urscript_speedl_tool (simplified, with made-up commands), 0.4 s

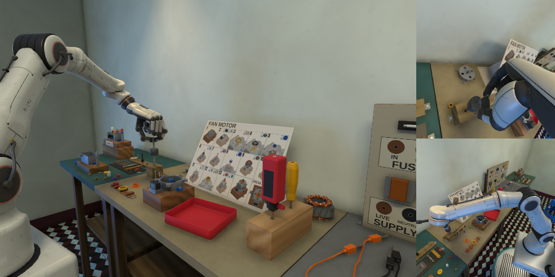R -250 206 1098, 9 100 0, 100 -9 -3, 0, tips 25 54 154, 26 78 156, 9 63 89, -14 60 80, -31 59 73. Base. Camera 366, 0 17 99, 100 1 0

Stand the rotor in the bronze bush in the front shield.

speedl(in_tool([-0.156, 0.082, -0.073, 0.00, 0.00, 0.00]), a=5)
rq_move(255)
set_thumb([0.000, 0.000, 0.000])
set_index([0.000, 0.000, 0.000])
set_middle([0.000, 0.000, 0.000])
set_ring([0.000, 0.000, 0.000])
set_little([0.000, 0.000, 0.000])
set_base([0.000, 0.000, 0.000])
